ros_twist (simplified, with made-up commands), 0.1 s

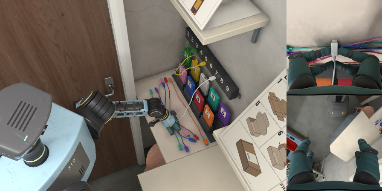R 330 -81 565, 0 0 -100, 0 100 0, 112, tips 19 -66 131, 19 66 131, -19 66 131, -19 -66 131. L 220 552 11, 34 31 -89, -68 73 -1, 12, tips 19 14 109, 19 -14 109, -19 -6 110, -19 6 110. Base. Camera 502 -124 1240, -34 50 -80, 87 49 -6

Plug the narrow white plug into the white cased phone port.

right_twist: {linear: {x: 0.000, y: 0.000, z: 0.000}, angular: {x: 0.00, y: 0.00, z: 0.00}}
right_gripper: {position: 0.112}
right_thumb: {thumb_x: 0.000, thumb_y: 0.000, thumb_z: 0.000}
right_index: {index_x: 0.000, index_y: 0.000, index_z: 0.000}
right_middle: {middle_x: 0.000, middle_y: 0.000, middle_z: 0.000}
right_ring: {ring_x: 0.000, ring_y: 0.000, ring_z: 0.000}
left_twist: {linear: {x: 0.000, y: 0.000, z: 0.000}, angular: {x: 0.00, y: 0.00, z: 0.00}}
left_gripper: {position: 0.012}
left_thumb: {thumb_x: 0.000, thumb_y: 0.000, thumb_z: 0.000}
left_index: {index_x: 0.000, index_y: 0.000, index_z: 0.000}
left_middle: {middle_x: 0.000, middle_y: 0.014, middle_z: -0.003}
left_ring: {ring_x: 0.000, ring_y: -0.014, ring_z: -0.003}
cmd_vel: {linear: {x: 0.000, y: 0.000}, angular: {z: 0.00}}
